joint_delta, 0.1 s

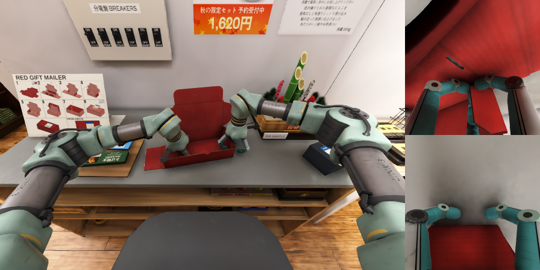R joints 89 27 -95 82 -122 102 43, 563 -145 6, 0 0 -100, -95 32 0, 50, tips 0 -32 132, 27 16 132, -31 17 134. L joints 76 30 -81 106 -150 102 136, 550 93 3, 34 -9 -94, -3 99 -11, 9, tips 0 13 130, 3 -11 131, -12 -6 133. Torso joints 256. Base. Head 0 42. Camera 107 0 498, 74 0 -67, 0 -100 0

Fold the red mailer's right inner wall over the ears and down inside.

R492523515553481516623484i500500500m517491491 L486501493492494491502514t500514510i506495505m500501500 B500500500
